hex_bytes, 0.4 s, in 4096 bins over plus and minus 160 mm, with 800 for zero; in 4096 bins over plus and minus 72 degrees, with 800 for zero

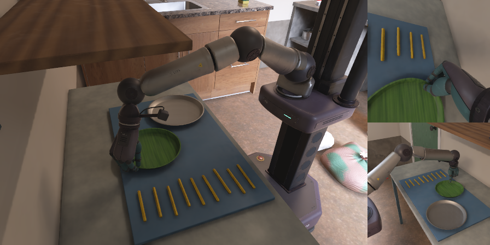R -150 552 531, 10 96 24, -33 26 -90, 0, tips 15 39 125, 16 56 126, 6 44 74, -10 40 66, -21 39 60. Base. Camera 586, 0 59 81, 100 1 0

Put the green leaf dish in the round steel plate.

8017186398C17F8804FF980C8757D58187867D28008007D98018007DC8097FF7D9800800800
